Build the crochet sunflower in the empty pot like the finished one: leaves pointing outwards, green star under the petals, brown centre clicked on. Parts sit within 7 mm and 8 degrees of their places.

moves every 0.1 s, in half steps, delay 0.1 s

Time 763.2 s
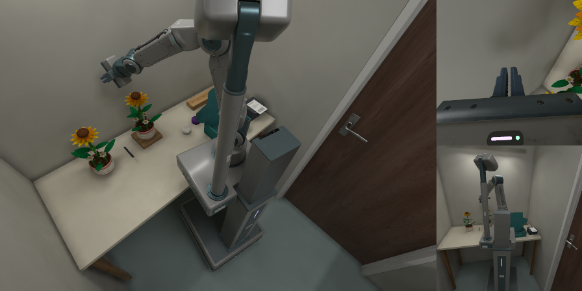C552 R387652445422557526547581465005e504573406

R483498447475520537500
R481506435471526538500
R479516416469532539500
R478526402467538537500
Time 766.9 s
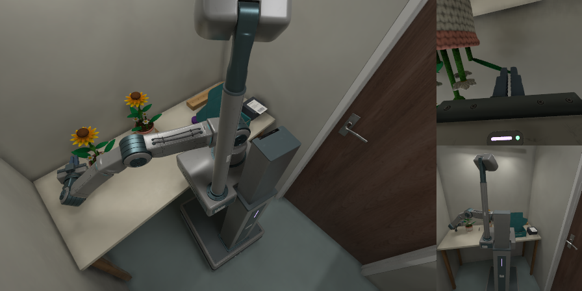C552 R349722393460517590409500459005e439659363

R495500510
hold
hold
hold
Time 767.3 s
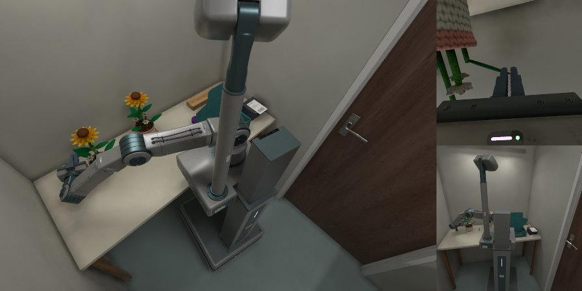C552 R348723395460517590409500459005e439660364

R501498497
R502498495
R505498490
R508496487
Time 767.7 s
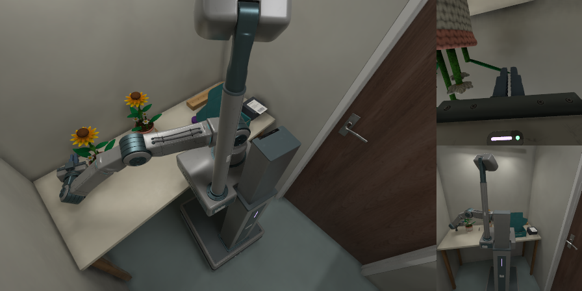C552 R348722395460517590409500459005e439659364

R512492479
R514486474
R514484474
R511482477
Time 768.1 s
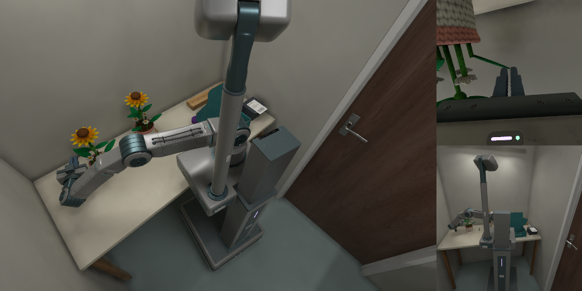C552 R350721391460517590409500459005e440657361

R506490487
hold
hold
hold
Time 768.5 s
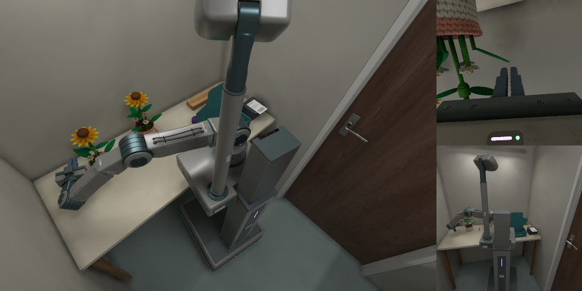C552 R352719387460517590409500459005e441655360

R512480485496502499540
R523460470490502497540
R539436461483504493540
R549422459477508489510
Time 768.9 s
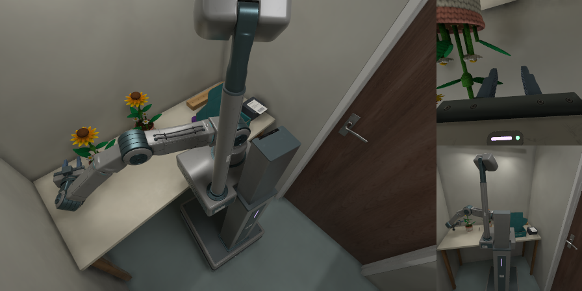C552 R355713383461522589408500460045e442650359

R556410461475508490500
R560404466478506491500
R558394479492502496500
R554388496507498502500
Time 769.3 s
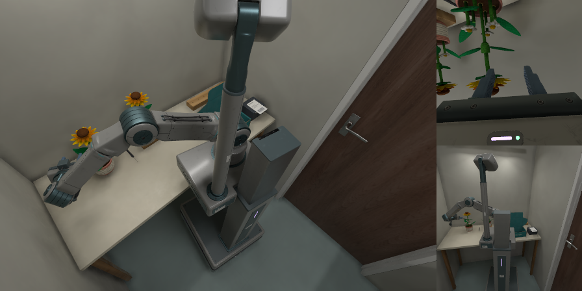C552 R367693375467539586407500464050e449626361

R546392511517496507500e555422500
R537398521522496509500
R528420520520496508500
R519442517515498505500
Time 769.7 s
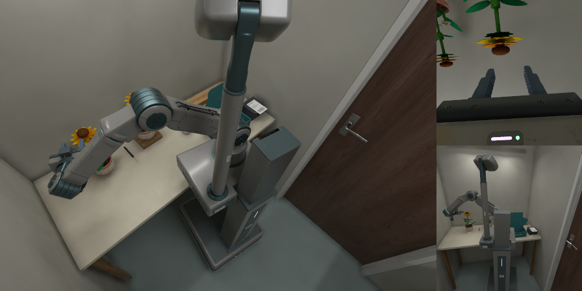C552 R376671378462526589408500461050e461608362

R513458512512498504500
R510468509510498505500
R506484506
hold
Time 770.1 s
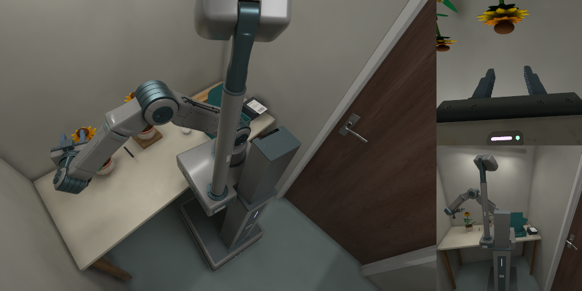C552 R379663380459517590409500459050e465603363

R500500500
hold
hold
hold
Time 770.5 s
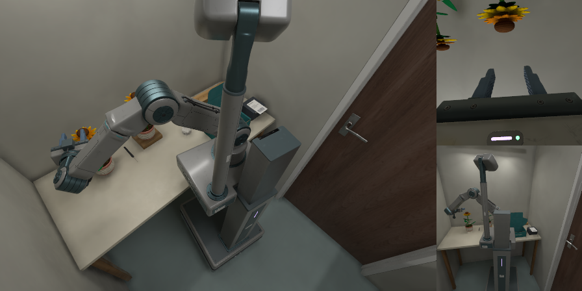C552 R379662380460517590409500459050e466602363

hold
hold
hold
hold
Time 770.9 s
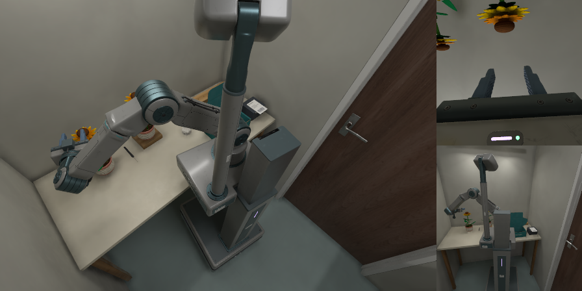C552 R379662380460517590409500459050e466602363

done
